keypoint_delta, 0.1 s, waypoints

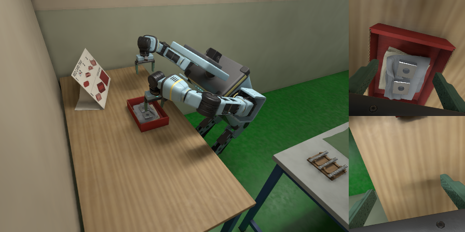R -168 705 1364, 0 100 0, -90 0 -44, 108. L -75 744 987, -7 99 13, -89 0 -46, 92. Base. Camera 1688, 4 63 77, 100 -6 0

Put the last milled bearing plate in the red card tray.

R500500500 L532486459499502498507500502 B500500500
